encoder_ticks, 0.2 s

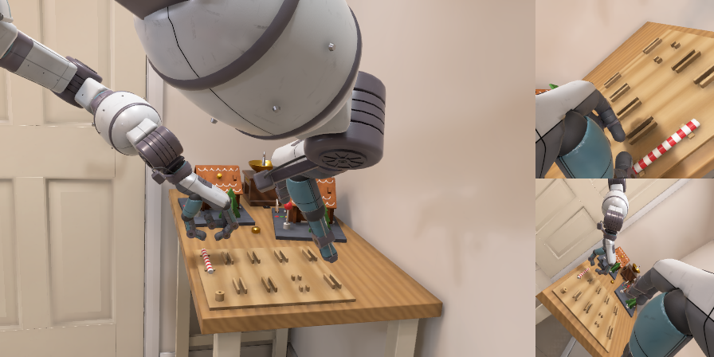R joints -38 114 36 108 -11 37 61, 635 -260 259, 33 34 -88, -12 94 32, 119, tips 21 -14 152, 30 130 154, 6 130 155. L joints 75 64 -87 125 21 -63 71, 582 232 51, 5 7 -100, -99 13 -4, 7, tips 24 -39 133, 26 -78 135, 9 -54 93. Torso joints 502. Base. Camera 371 -930 480, 28 93 -22, 96 -27 6
1617,3348,2456,3272,1924,2473,2746,119,21,-14,152,30,130,154,6,130,155,2897,2771,1062,3475,2283,1334,2851,7,24,-39,133,26,-78,135,9,-54,93,502,0,0,2048

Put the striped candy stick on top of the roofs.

1620,3348,2455,3273,1923,2473,2748,119,21,-14,152,30,130,154,6,130,155,2860,2744,1070,3489,2215,1303,2948,7,24,-39,133,26,-78,136,9,-54,92,502,0,0,2048
